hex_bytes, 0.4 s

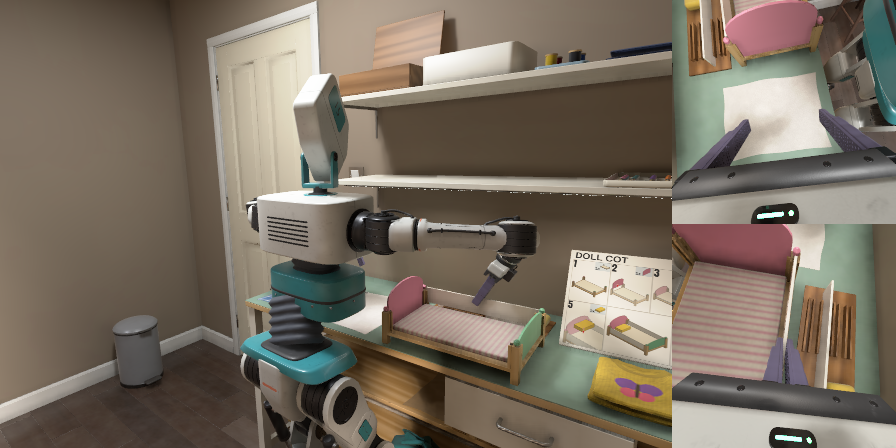R 448 506 1277, -38 87 32, 63 0 77, 5. L 36 433 1468, 31 91 -29, -67 0 -74, 128. Base. Camera 610, -1 18 98, 100 4 0

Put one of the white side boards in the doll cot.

79A7FC8BA800800800FF2800800800800800800000800800800
